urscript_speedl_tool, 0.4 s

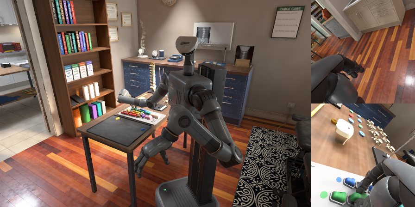R -214 790 1737, 4 100 5, 83 -6 56, 0, tips 17 34 123, 24 56 124, 6 45 63, -14 43 56. L -16 504 575, 0 100 0, 95 0 32, 96, tips 17 13 122, 29 -106 123, 6 -107 125, -18 -107 121. Base. Camera 833, 0 39 92, 100 1 0

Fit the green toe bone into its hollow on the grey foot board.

speedl(in_tool([0.001, -0.003, 0.025, 0.01, -0.01, -0.02]), a=5) # right
rq_move(254) # right
set_thumb([0.000, 0.000, 0.000]) # right
set_index([0.000, 0.000, 0.000]) # right
set_middle([0.000, 0.000, 0.000]) # right
set_ring([0.000, 0.000, 0.000]) # right
speedl(in_tool([0.000, 0.000, 0.000, 0.00, 0.00, 0.00]), a=5) # left
rq_move(0) # left
set_thumb([0.000, 0.000, 0.000]) # left
set_index([0.000, 0.000, 0.000]) # left
set_middle([0.000, 0.000, 0.000]) # left
set_ring([0.000, 0.000, 0.000]) # left
set_base([0.000, 0.000, 0.000])
